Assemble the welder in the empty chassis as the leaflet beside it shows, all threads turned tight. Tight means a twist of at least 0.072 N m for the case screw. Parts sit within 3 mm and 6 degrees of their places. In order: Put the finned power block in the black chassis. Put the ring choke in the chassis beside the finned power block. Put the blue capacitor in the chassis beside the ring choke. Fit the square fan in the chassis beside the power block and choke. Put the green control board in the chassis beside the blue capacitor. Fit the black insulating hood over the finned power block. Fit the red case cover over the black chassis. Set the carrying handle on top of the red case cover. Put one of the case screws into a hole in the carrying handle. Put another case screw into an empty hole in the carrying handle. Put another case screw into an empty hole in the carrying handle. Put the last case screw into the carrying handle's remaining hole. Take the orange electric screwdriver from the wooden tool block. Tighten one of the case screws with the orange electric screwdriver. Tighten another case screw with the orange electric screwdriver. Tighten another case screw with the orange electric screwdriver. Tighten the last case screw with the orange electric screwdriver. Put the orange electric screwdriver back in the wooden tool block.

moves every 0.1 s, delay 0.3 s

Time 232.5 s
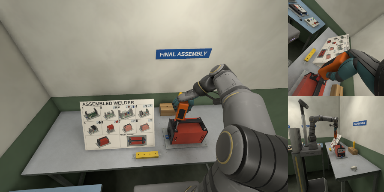C540 R546600352501600500402501517036t516516605i517565605m503564606e547549276

R501502500
R500504500
R500506501
R500506501500501500500
R501505501
hold
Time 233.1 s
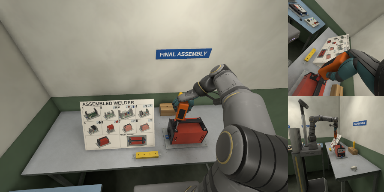C540 R547600352501600501402501517035t516516605i517565605m503564606e547549276

hold
Rt500529490i500485497m500488497
hold
hold
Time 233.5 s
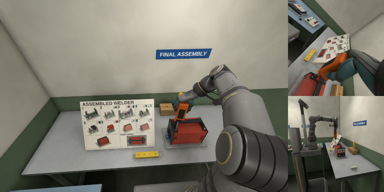C539 R546601352501600501402501518035t516516605i517565605m503564606e546549276

R501504501500501500500
hold
R501505501
hold
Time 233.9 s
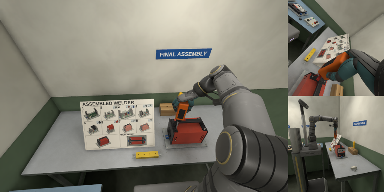C539 R547601352501600501402501518035t515516604i518565605m503564606e546549276

hold
R501504502500501500500
hold
hold
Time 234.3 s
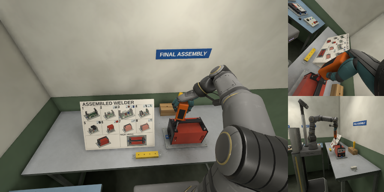C539 R547601352501600501402501519035t515516604i518565605m503564606e546549276

R501505501
hold
hold
R501504502500501500500
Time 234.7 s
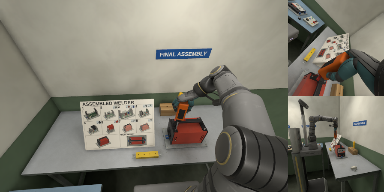C539 R547601352501600501402501520036t515516604i518565605m503564606e546549276

hold
R500505501
hold
R501504501
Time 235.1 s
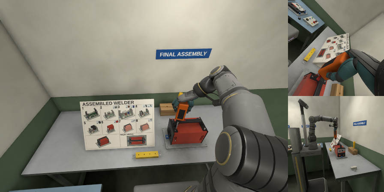C539 R547601352501600501402501520035t515516604i518565605m503564606e546549276

hold
R501504502500501500500
R501505501
hold
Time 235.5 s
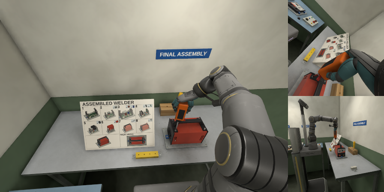C539 R546601352501600501402501520036t515516604i518565605m503564606e546549276

R501504501
hold
hold
R501505501500501500500
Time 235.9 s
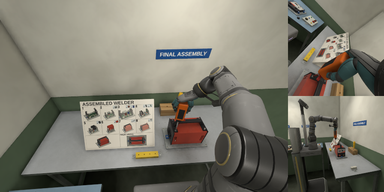C539 R546601352501600501402501521036t515516604i518565605m503564606e546549276

hold
hold
hold
hold
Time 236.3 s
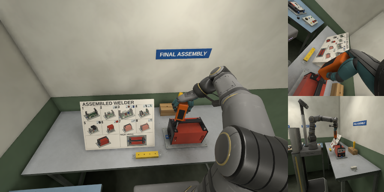C539 R546602352501600501402501521036t515516604i518565605m503564606e546549276

R501505502500501500500
hold
hold
R500499502500500500500t507529491m500485496
